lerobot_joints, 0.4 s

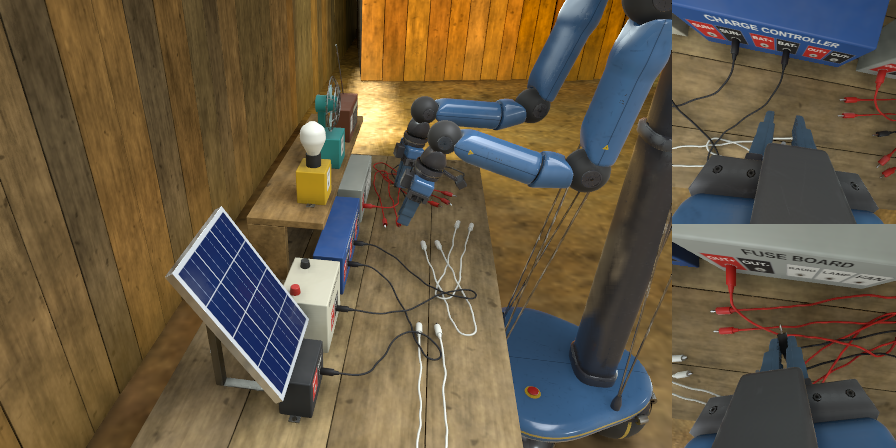R joints -20 12 86 -1 -84 2, 535 -54 79, 23 7 -97, 30 -95 0, 12. L joints 1 1 107 0 -88 -1, 511 222 124, 34 0 -94, 0 -100 0, 28. Torso joints 752. Base. Camera 483 1347 769, 15 -84 -51, -99 -17 -1
{"right_j1.pos": -19.8, "right_j2.pos": 11.8, "right_j3.pos": 86.2, "right_j4.pos": -0.7, "right_j5.pos": -84.2, "right_j6.pos": 2.1, "right_grip.pos": 13, "left_j1.pos": 1.0, "left_j2.pos": 0.6, "left_j3.pos": 106.8, "left_j4.pos": 0.2, "left_j5.pos": -87.5, "left_j6.pos": -1.0, "left_grip.pos": 30, "t1.pos": 752.1, "forward.pos": 0.0, "left.pos": 0.0, "turn_left.pos": 0.0}

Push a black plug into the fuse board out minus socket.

{"right_j1.pos": -21.1, "right_j2.pos": 15.9, "right_j3.pos": 79.7, "right_j4.pos": -4.8, "right_j5.pos": -82.3, "right_j6.pos": 19.9, "right_grip.pos": 0, "left_j1.pos": 1.0, "left_j2.pos": 0.6, "left_j3.pos": 106.9, "left_j4.pos": 0.2, "left_j5.pos": -87.5, "left_j6.pos": -1.0, "left_grip.pos": 30, "t1.pos": 752.1, "forward.pos": 0.1, "left.pos": 0.0, "turn_left.pos": 0.0}
